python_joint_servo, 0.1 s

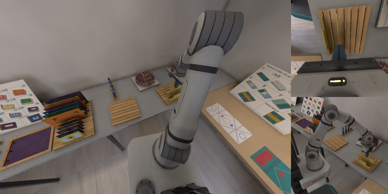R joints 27 24 113 0 43 47, 488 -214 908, 0 0 -100, 96 29 0, 1. Torso joints 458. Camera -3 135 1482, 60 -12 -79, -19 -98 0
arm.servo_j([0.464, 0.423, 1.972, 0.001, 0.744, 0.814])
arm.gripper.move(0.001)
torso.move(0.458)

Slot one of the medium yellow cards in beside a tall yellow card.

arm.servo_j([0.421, 0.371, 1.927, 0.001, 0.841, 0.764])
arm.gripper.move(0.000)
